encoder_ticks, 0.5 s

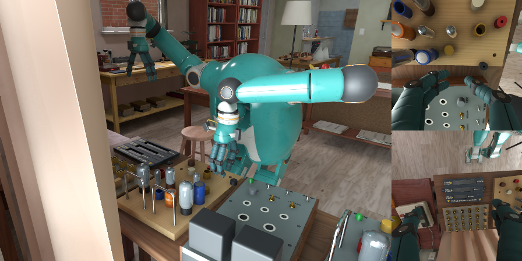R joints 19 128 37 110 133 -99 -46, 363 -299 321, 0 0 -100, 0 100 0, 126, tips 0 -75 146, 12 74 147, -12 74 147. L joints 119 75 -85 122 -81 80 -106, 442 180 113, 4 0 -100, -100 -3 -4, 28, tips 0 23 146, 12 -22 147, -12 -22 147. Torso joints 386. Base. Camera 1058 603 520, -70 -61 -36, -66 75 1
2268,3503,2472,3303,3566,924,1526,126,0,-75,146,12,74,147,-12,74,147,3402,2903,1082,3440,1121,2964,842,28,0,23,146,12,-22,147,-12,-22,147,386,0,0,2048

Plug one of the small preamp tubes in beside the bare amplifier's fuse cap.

2271,3502,2473,3302,3567,922,1527,126,0,-75,146,12,74,147,-12,74,147,3432,2715,1068,3343,1106,2980,1397,28,0,23,146,12,-23,147,-12,-22,147,385,0,0,2048
